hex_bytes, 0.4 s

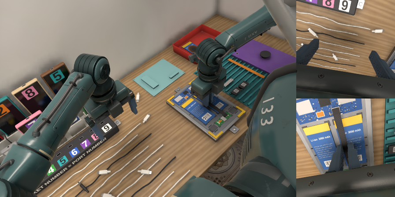R 101 626 492, 0 100 0, 76 0 64, 11. L -175 526 369, 0 100 0, 77 0 64, 110. Base. Camera 655, -12 76 64, 99 16 0

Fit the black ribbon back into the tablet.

8037FB800800800800CCD800800800800800800000800800800
